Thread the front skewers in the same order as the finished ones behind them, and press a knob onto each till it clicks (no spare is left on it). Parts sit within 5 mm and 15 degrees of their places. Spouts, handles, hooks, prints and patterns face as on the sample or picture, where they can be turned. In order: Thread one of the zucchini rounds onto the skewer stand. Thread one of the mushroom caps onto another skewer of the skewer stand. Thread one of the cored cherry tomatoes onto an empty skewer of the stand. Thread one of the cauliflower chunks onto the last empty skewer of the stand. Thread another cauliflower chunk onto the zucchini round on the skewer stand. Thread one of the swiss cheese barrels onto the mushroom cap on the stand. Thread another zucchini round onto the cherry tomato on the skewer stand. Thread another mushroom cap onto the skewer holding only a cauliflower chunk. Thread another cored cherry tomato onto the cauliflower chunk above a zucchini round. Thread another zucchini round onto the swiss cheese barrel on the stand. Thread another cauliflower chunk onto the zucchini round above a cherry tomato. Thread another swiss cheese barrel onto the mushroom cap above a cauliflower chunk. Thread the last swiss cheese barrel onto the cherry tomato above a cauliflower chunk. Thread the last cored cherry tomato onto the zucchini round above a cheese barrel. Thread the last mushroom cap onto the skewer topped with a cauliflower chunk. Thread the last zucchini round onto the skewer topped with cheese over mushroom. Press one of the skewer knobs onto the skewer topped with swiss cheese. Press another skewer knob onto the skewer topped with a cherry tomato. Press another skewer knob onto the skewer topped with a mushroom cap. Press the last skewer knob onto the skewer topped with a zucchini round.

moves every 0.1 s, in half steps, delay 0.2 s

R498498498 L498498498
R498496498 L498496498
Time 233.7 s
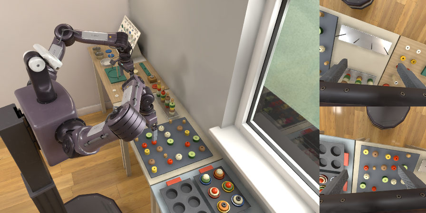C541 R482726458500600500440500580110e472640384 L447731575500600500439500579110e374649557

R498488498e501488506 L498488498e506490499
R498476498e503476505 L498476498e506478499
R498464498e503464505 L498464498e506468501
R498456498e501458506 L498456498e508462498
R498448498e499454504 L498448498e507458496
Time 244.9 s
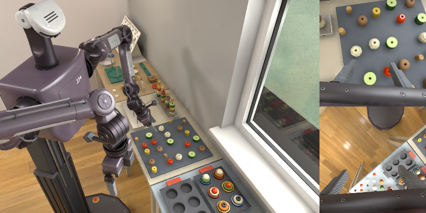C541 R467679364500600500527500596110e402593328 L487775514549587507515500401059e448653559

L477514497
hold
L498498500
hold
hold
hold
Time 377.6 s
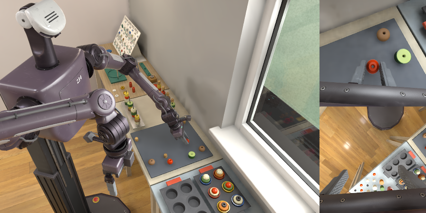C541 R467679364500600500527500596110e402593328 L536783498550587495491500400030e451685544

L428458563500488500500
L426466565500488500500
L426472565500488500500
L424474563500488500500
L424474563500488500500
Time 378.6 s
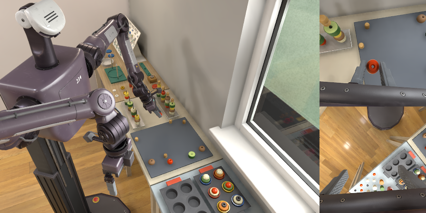C541 R467679364500600500527500596110e402593328 L494763535549587507515500401030e444633561

L422476566502488500500
L422480566500488500500
L422482566500488500500
L422486566500486500500
L423492568500486498500
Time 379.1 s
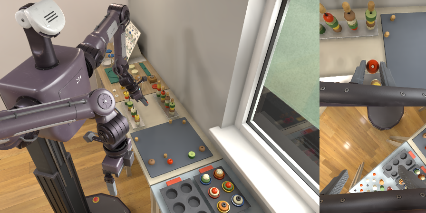C541 R467679364500600500527500596110e402593328 L475757552548587512525500403030e446622558

L421496568502488498500
L422500566502488500500
L434502553500490500500
L451504537500492500500
L474502520
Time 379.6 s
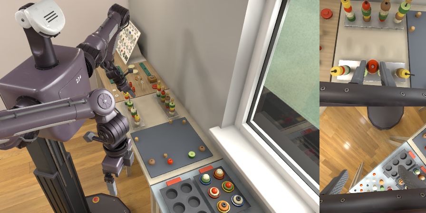C541 R467679364500600500527500596110e402593328 L452756572547587518537500407030e446626559

hold
hold
hold
hold
hold
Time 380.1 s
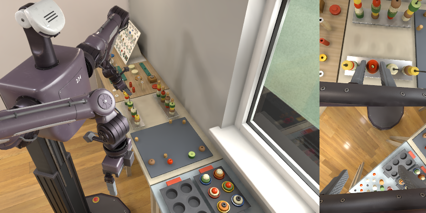C541 R467679364500600500527500596110e402593328 L449757575546587519539500408030e445627560

L496500499
hold
hold
hold
L497508497
L497518495
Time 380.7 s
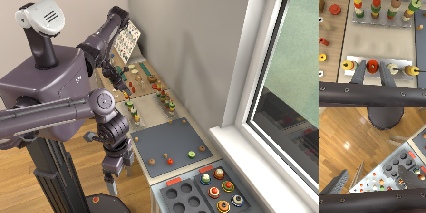C541 R467679364500600500527500596110e402593328 L449757575546587519539500408030e445628560

L497522497
L498524498
L498532498
L499542496
L499548496500500500506
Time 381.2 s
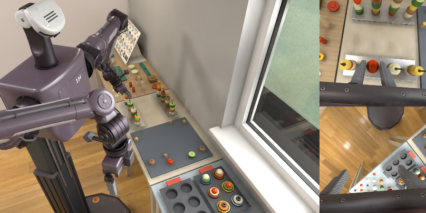C541 R467679364500600500527500596110e402593328 L449764575546586520539500408029e443633562

L499546496
L499534496
L499520496498500500514
L499510496
hold
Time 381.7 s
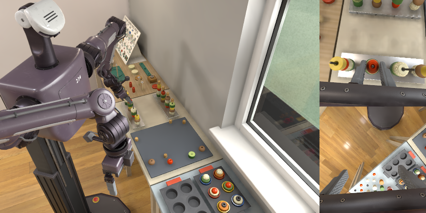C541 R467679364500600500527500596110e402593328 L449774575546586520539500408029e440642563

hold
hold
hold
hold
L496496499
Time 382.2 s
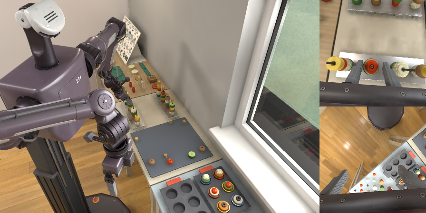C541 R467679364500600500527500596110e402593328 L449775574546587520539500408043e440643563

hold
hold
hold
L499472496500502500506
L502440489
L506416478500504500500
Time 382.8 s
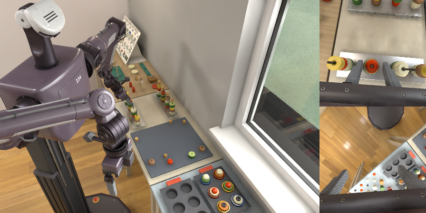C541 R467679364500600500527500596110e402593328 L449774574546587519539500408043e441640563

L509406465500508500500
L518422441500514500500
L527452416500520498500
L532484403500524498500
L533508399500524500500
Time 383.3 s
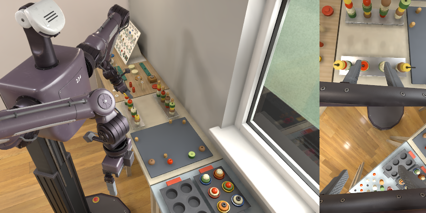C541 R467679364500600500527500596110e402593328 L452754566547587517533501406049e447624558

L535518396500524500500
L535520396500526498500
L533520397498526500500
L533520395498524500500
L533520395500524500500
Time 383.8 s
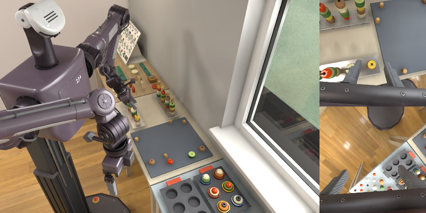C541 R467679364500600500527500596110e402593328 L462755538550586505510501400049e446626559

L533520395500524500500
L533520397500524500500
L533520397500524500500
L532522399500526500500
L532524399498526500500
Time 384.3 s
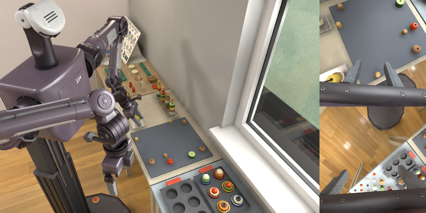C541 R467679364500600500527500596110e402593328 L472761509549587494486500401049e442641562

L532530399498524500500
L530538402500522498500
L529544406500522498500
L526548411498522500500
L521542426498518500500
